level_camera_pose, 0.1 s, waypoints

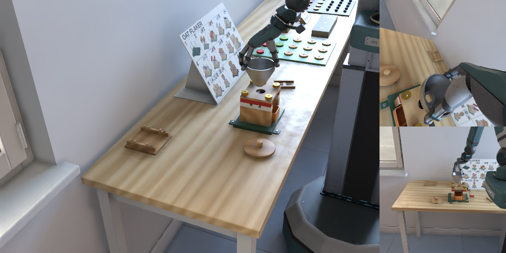R 205 630 1329, 0 100 -1, -100 0 -7, 96, tips 14 -11 123, 21 103 125, 4 100 126. Base. Camera 849, -3 54 84, 100 5 0
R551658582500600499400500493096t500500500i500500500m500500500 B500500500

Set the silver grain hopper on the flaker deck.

R553661584500600500400500494083t500514503i500493502m500495500
